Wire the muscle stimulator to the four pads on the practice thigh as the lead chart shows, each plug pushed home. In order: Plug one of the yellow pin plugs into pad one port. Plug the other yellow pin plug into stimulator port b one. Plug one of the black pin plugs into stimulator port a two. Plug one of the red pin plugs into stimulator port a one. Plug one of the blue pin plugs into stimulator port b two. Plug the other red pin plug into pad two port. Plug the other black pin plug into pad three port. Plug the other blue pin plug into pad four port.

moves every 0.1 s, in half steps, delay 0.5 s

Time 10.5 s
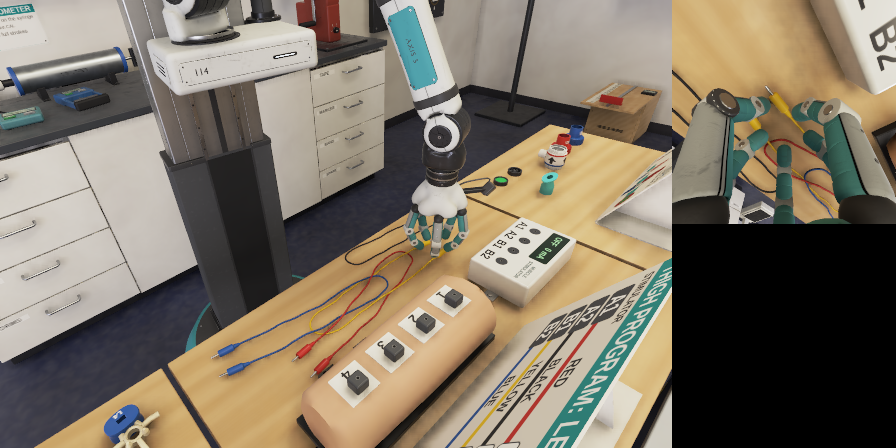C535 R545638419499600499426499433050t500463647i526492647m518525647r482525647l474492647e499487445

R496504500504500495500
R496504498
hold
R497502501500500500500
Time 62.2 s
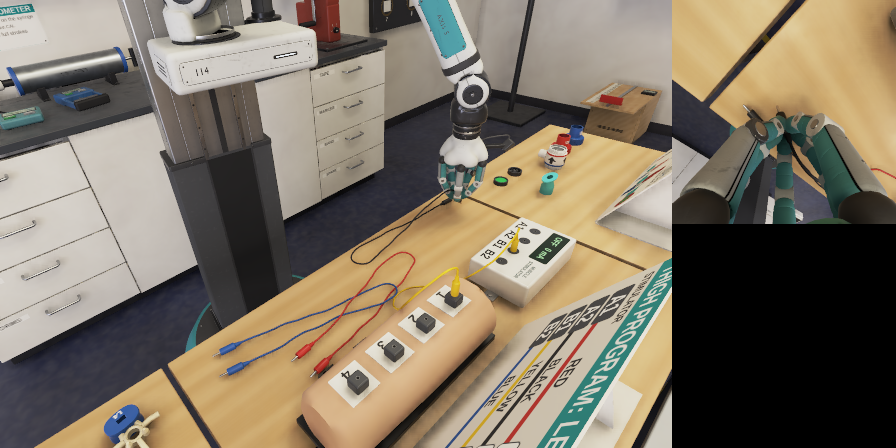C535 R565632462501600502419502442009t500492648i511499646m508513650r492512649l489499647e507484470

R513440460492470483500
R522454442488456482500
R527470431484444482500
R527480431481436485500
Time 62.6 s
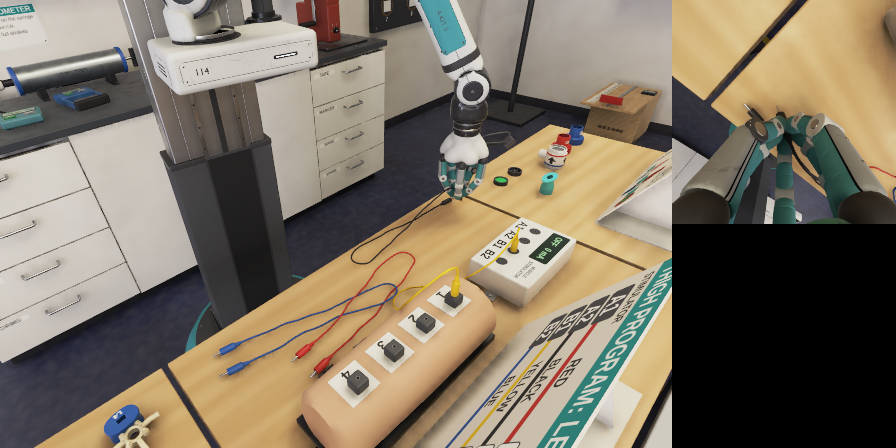C535 R566625461503600500421503438009t500492648i511499646m508513650r492512649l489499647e506480471

R526480437480434491500
R525482439479434497500
R524482441478434499500
R523482438479434504500
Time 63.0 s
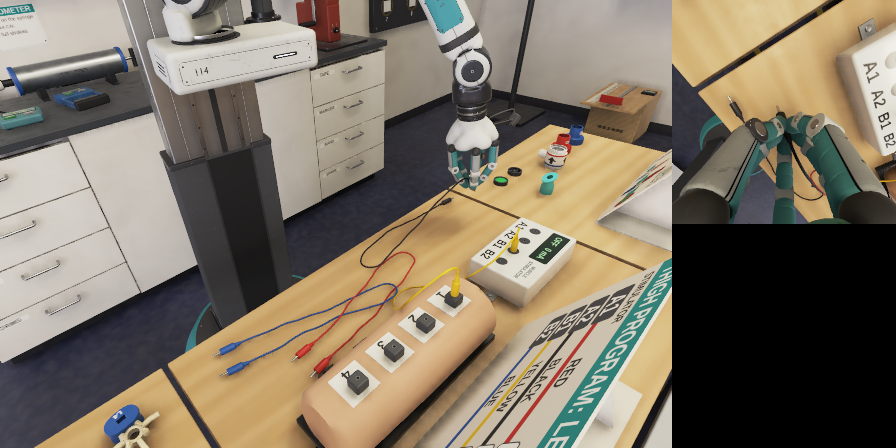C535 R571617449516599496444506417009t500492648i511499646m508513650r492512649l489499647e501473466

R524480436480436506500
R527482435483440510500
R526484437485448515500
R520496450487460514500
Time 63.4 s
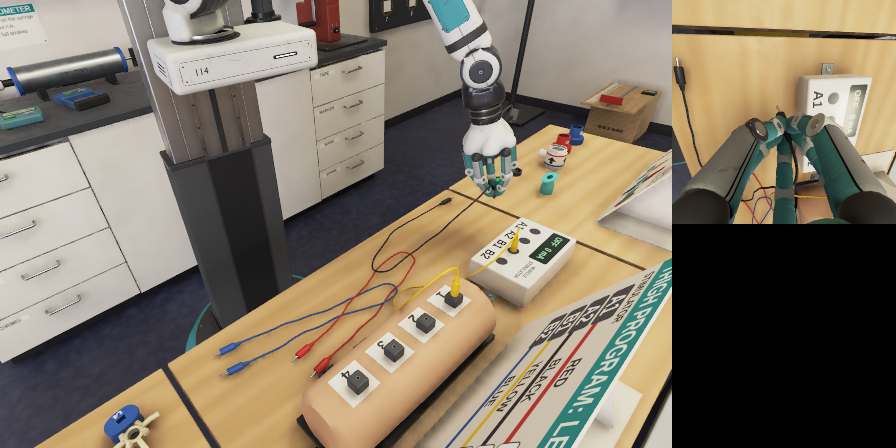C535 R578613433524597491498491400009t500492648i511499646m508513650r492512649l489499647e500474460

R514508464493472510500
R507522479497484507500
R503530488497492503500
R500520496
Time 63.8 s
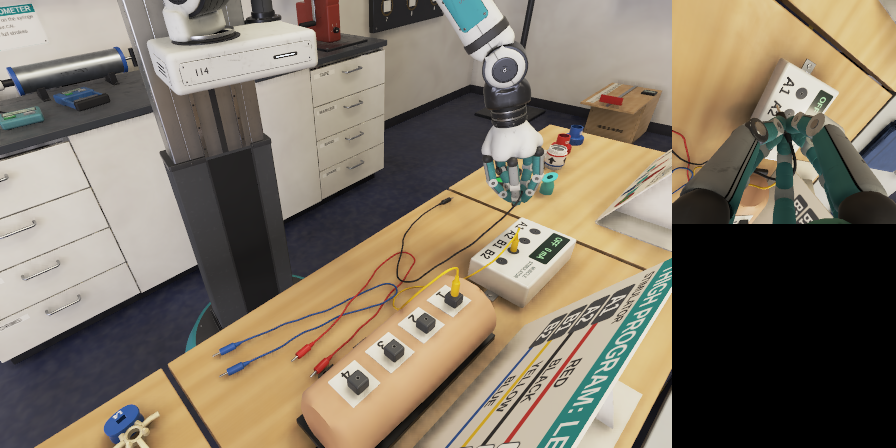C535 R583610420520597488537481409009t500492648i511499646m508513650r492512649l489499647e501479455

hold
hold
hold
R498498504493504501500
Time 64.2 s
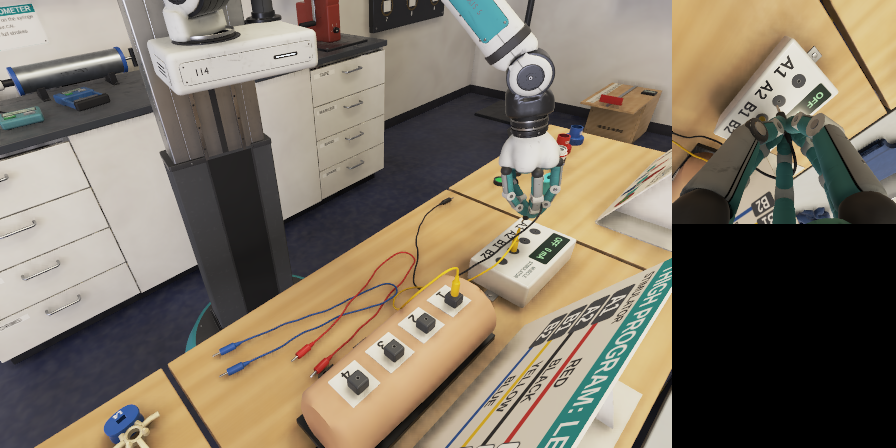C535 R586616414516598487552481417009t500492648i511499646m508513650r492512649l489499647e503487452

R498498505486506502500
R497498507479508502500
R498500505474512499500
R498502505469512495500
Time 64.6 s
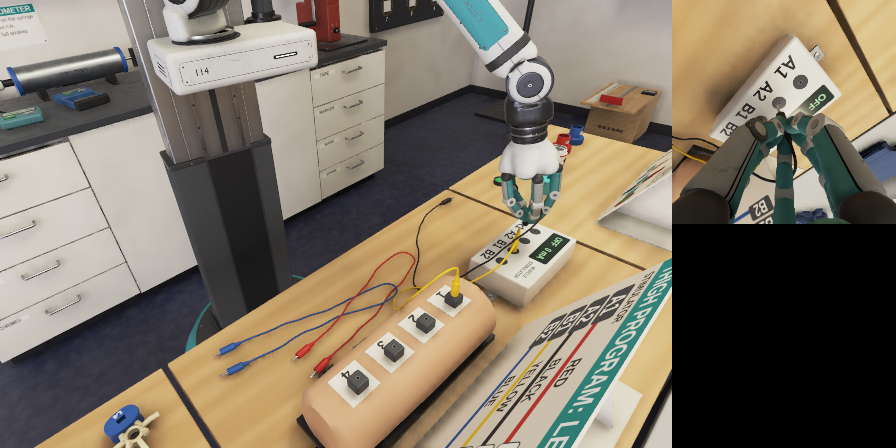C535 R586616414516598487552481417009t500492648i511499646m508513650r492512649l489499647e503488452

R498502505469512491500
R498500505474510489500
R498502505479506488500
R497502503485504489500
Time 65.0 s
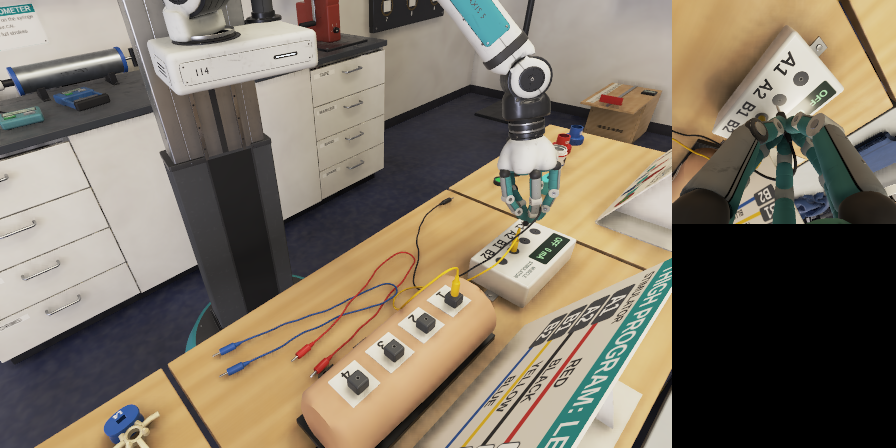C535 R586616415514594469545466417009t500492648i511499646m508513650r492512649l489499646e505488457

R496502505491502491500
R497500503494502495500
hold
hold
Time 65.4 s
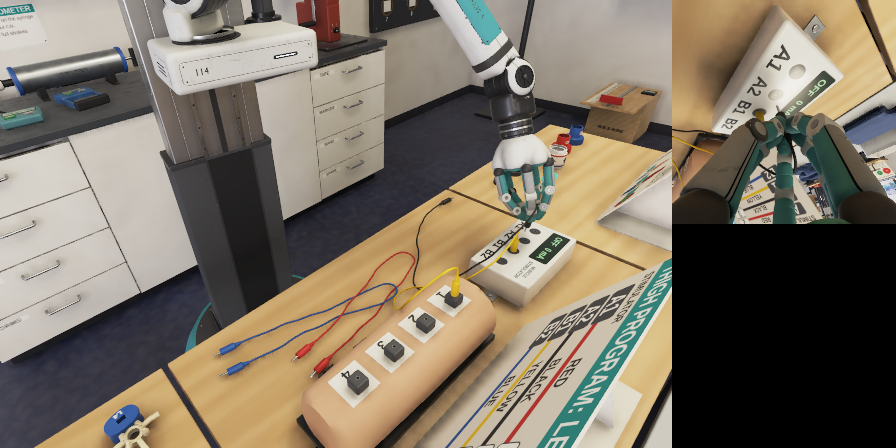C535 R586617415518586453538450422009t500492648i511499646m508513650r492512649l489499646e507488463

R498496499
R498498499
R496504498503500499500
R496510498504500500500
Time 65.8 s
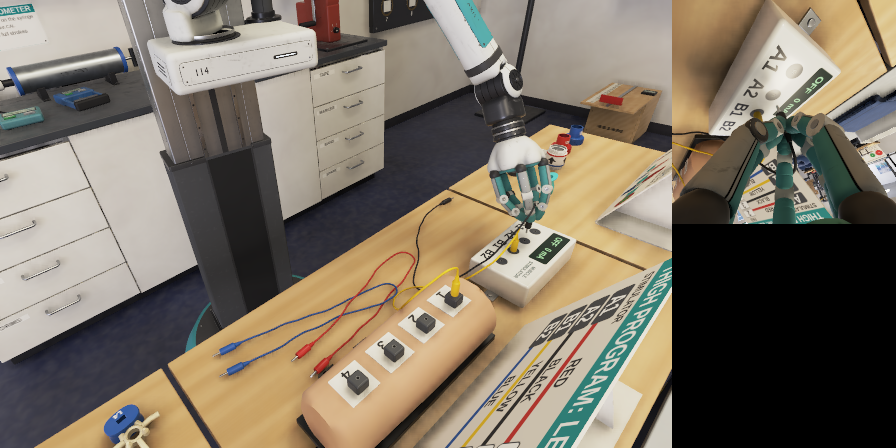C535 R586618416520583448535445424009t500492648i511499646m508513650r492512649l489499646e507488464

R496512498504500500500
R497510501
R497506501
R497504501
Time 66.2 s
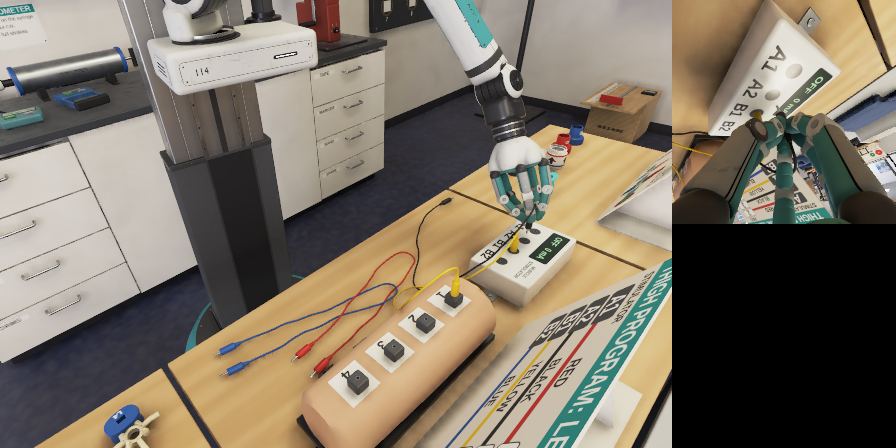C535 R586618415521584449534445424009t500492648i511499646m508513650r492512649l489499646e508489464

R497504501
R497504501
R497504501
R497504501
